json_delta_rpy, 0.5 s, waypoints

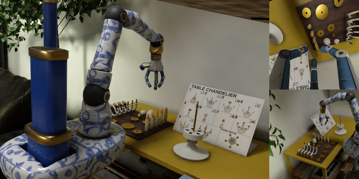R 507 20 262, 10 0 -100, 74 67 8, 41, tips 0 -29 146, 25 14 146, -25 14 146. Base. Camera -631 -772 582, 75 62 -25, 65 -76 7

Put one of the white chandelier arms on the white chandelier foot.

{"arm": {"position": {"x": 4.9, "y": 224.2, "z": -88.0}, "rotation": {"roll": 10.8, "pitch": 6.8, "yaw": -25.9}, "thumb": {"thumb_x": 0.0, "thumb_y": -0.2, "thumb_z": 0.1}, "index": {"index_x": 0.5, "index_y": -0.3, "index_z": -0.3}, "middle": {"middle_x": -0.5, "middle_y": -0.3, "middle_z": -0.4}}, "base": {"forward": -0.1, "left": 0.2, "turn_left": 0.0}}
